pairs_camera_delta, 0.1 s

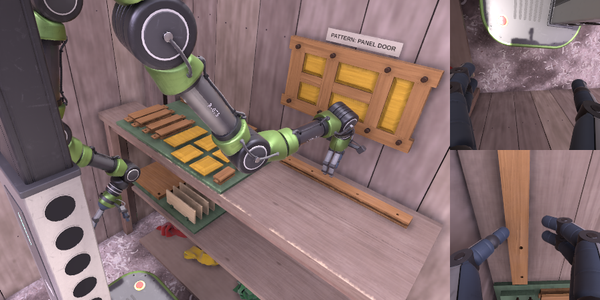R 379 65 1119, -7 85 53, -62 38 -68, 44, tips 0 -30 145, 12 31 146, -12 30 146. L -460 293 1265, -17 89 43, -68 21 -70, 126, tips 0 75 145, 12 -74 147, -12 -74 147. Base. Camera 1574, 5 -84 -54

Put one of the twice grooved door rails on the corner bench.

R: position x=-75 y=-18 z=+21 rotation rx=+0.5 ry=-8.4 rz=-5.4 grip=+5 thumb thumb_x=+0 thumb_y=-2 thumb_z=+1 index index_x=+0 index_y=+2 index_z=+1 middle middle_x=+0 middle_y=+2 middle_z=+1 | L: position x=+0 y=+0 z=+0 rotation rx=+0.0 ry=+0.0 rz=+0.0 | base forward=+0 left=+0 turn_left=+0.0
